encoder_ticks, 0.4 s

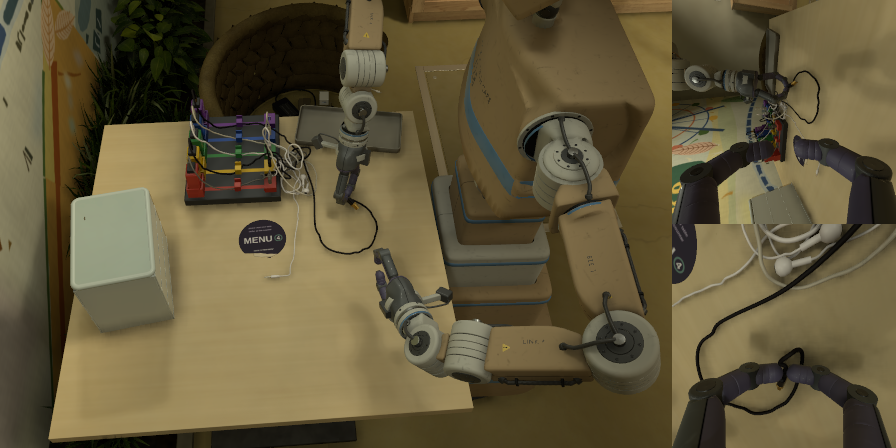R joints 102 -8 -114 89 -48 1 -57, 365 62 17, 9 29 -95, -40 -87 -31, 3, tips 0 -9 130, 0 10 131. L joints 85 96 -107 116 -20 43 51, 320 301 132, 27 -89 -37, -11 35 -93, 18, tips 0 18 130, 0 -17 131. Torso joints 395. Base. Camera 429 899 1124, -3 -57 -82, -100 4 1
3205,1956,749,3064,1497,2055,1400,3,0,-9,130,0,10,131,3015,3139,833,3366,1822,2541,2624,18,0,18,130,0,-17,131,395,0,0,2048

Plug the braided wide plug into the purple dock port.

3205,1956,749,3063,1497,2055,1400,0,0,12,112,0,-23,101,3015,3139,833,3366,1821,2540,2624,18,0,18,130,0,-17,130,395,0,0,2048
